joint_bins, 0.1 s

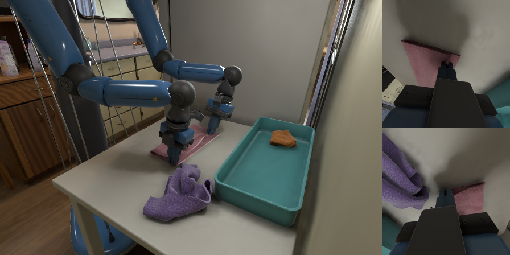R joints -17 17 77 4 -103 111, 482 -82 824, -17 1 -98, -98 7 17, 4. L joints 0 17 75 17 -103 90, 500 150 826, -19 -29 -94, 98 -7 -17, 4. Torso joints 732. Base. Camera 824 -530 1218, -47 76 -45, 85 53 0

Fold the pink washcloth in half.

128 128 128 128 128 128 55 128 128 128 128 128 128 54 128 128 128 128
